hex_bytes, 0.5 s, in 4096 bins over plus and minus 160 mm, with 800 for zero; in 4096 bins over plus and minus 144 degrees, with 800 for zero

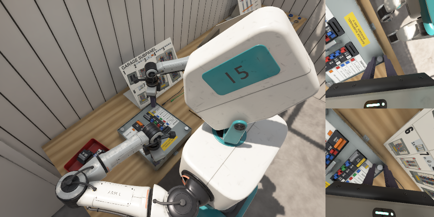R -67 859 692, 0 100 0, 9 0 100, 30. L -50 860 339, 0 100 0, 45 0 -89, 30. Base. Camera 946, -1 80 60, 100 1 0

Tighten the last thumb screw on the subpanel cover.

8008058078008007FDDF68038048018017FF7FBDF2800800800
